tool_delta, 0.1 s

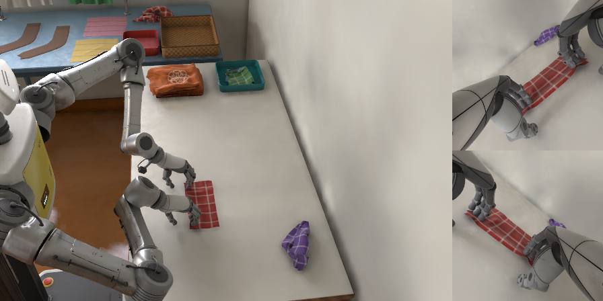R -125 1264 1020, 10 100 3, 97 -10 21, 43, tips 14 21 134, 25 80 135, 7 81 135, -11 81 132. L -148 1266 1183, 9 100 0, -99 9 -4, 43, tips 14 -21 134, 25 -80 136, 7 -80 135, -11 -81 131. Base. Camera 1288, 1 68 74, 100 -2 0

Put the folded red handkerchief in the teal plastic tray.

R501494499500500500501t500500500i500500500m500500500r500500500 L500506499500500500501t500500500i500500499m499500500r500499500 B500500500
